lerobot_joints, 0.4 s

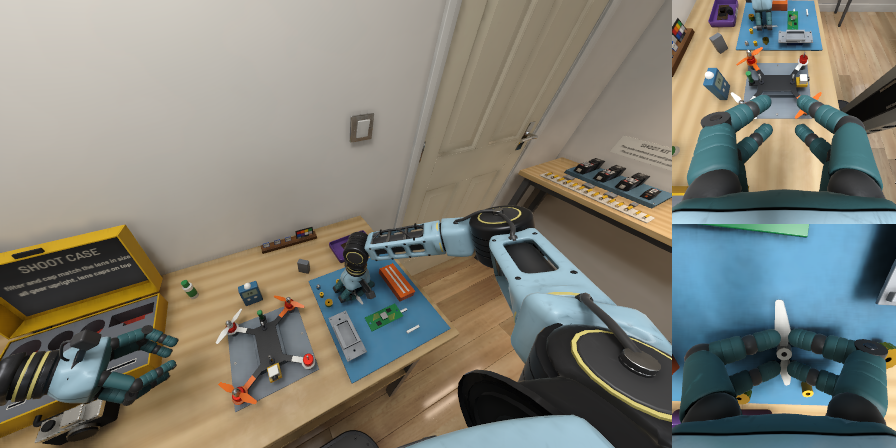R joints 73 50 -107 91 77 -61 -46, 460 -254 799, 0 0 -100, -5 100 0, 6, tips 19 -10 108, 19 12 108, -19 11 107, -19 -11 108. L joints 56 81 -73 113 131 -57 9, 394 193 989, -2 -79 -62, -100 2 0, 26, tips 19 21 131, 19 -21 131, -19 -21 131, -19 21 131. Torso joints 749. Base. Camera 129 -35 1456, 67 -32 -67, -42 -91 0
{"right_j1.pos": 73.2, "right_j2.pos": 49.7, "right_j3.pos": -106.8, "right_j4.pos": 91.4, "right_j5.pos": 76.8, "right_j6.pos": -61.1, "right_j7.pos": -46.2, "right_grip.pos": 5, "right_thumb_x.pos": 18.5, "right_thumb_y.pos": -10.4, "right_thumb_z.pos": 107.7, "right_index_x.pos": 18.6, "right_index_y.pos": 11.5, "right_index_z.pos": 108.4, "right_middle_x.pos": -18.6, "right_middle_y.pos": 10.8, "right_middle_z.pos": 107.4, "right_ring_x.pos": -18.6, "right_ring_y.pos": -11.2, "right_ring_z.pos": 108.1, "left_j1.pos": 55.8, "left_j2.pos": 80.7, "left_j3.pos": -73.4, "left_j4.pos": 113.0, "left_j5.pos": 131.1, "left_j6.pos": -56.7, "left_j7.pos": 9.0, "left_grip.pos": 23, "left_thumb_x.pos": 18.6, "left_thumb_y.pos": 20.9, "left_thumb_z.pos": 131.2, "left_index_x.pos": 18.6, "left_index_y.pos": -20.9, "left_index_z.pos": 131.1, "left_middle_x.pos": -18.6, "left_middle_y.pos": -21.1, "left_middle_z.pos": 131.4, "left_ring_x.pos": -18.6, "left_ring_y.pos": 21.1, "left_ring_z.pos": 131.1, "t1.pos": 748.7, "forward.pos": 0.0, "left.pos": 0.0, "turn_left.pos": 0.0}

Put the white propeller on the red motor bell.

{"right_j1.pos": 76.3, "right_j2.pos": 51.8, "right_j3.pos": -105.2, "right_j4.pos": 100.1, "right_j5.pos": 75.8, "right_j6.pos": -66.2, "right_j7.pos": -35.2, "right_grip.pos": 1, "right_thumb_x.pos": 18.5, "right_thumb_y.pos": -9.3, "right_thumb_z.pos": 106.9, "right_index_x.pos": 18.6, "right_index_y.pos": 8.3, "right_index_z.pos": 106.6, "right_middle_x.pos": -18.6, "right_middle_y.pos": 9.1, "right_middle_z.pos": 106.5, "right_ring_x.pos": -18.6, "right_ring_y.pos": -9.1, "right_ring_z.pos": 106.6, "left_j1.pos": 55.8, "left_j2.pos": 80.8, "left_j3.pos": -73.4, "left_j4.pos": 113.1, "left_j5.pos": 131.1, "left_j6.pos": -56.6, "left_j7.pos": 9.0, "left_grip.pos": 23, "left_thumb_x.pos": 18.6, "left_thumb_y.pos": 21.0, "left_thumb_z.pos": 131.3, "left_index_x.pos": 18.6, "left_index_y.pos": -20.6, "left_index_z.pos": 131.4, "left_middle_x.pos": -18.6, "left_middle_y.pos": -21.7, "left_middle_z.pos": 131.2, "left_ring_x.pos": -18.6, "left_ring_y.pos": 21.6, "left_ring_z.pos": 131.5, "t1.pos": 748.7, "forward.pos": -0.1, "left.pos": 0.0, "turn_left.pos": 0.0}
